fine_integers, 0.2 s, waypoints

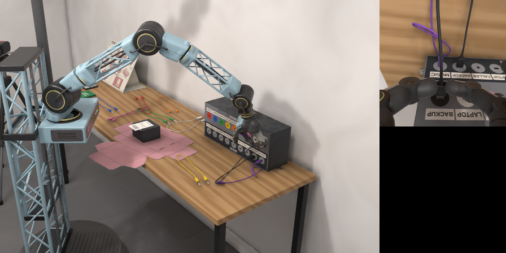R 929 -51 148, 26 23 -94, -60 80 3, 10, tips 0 -20 159, 30 95 176, 0 14 161, -30 94 177. Base. Camera 612 -1929 1112, 1 91 -42, 100 -1 0
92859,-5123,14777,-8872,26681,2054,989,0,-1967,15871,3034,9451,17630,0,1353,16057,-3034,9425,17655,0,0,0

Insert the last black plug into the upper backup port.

93021,-4956,14742,-8905,26672,1964,0,0,-965,15270,3034,9461,17622,0,-244,15150,-3034,9436,17611,-1,0,6
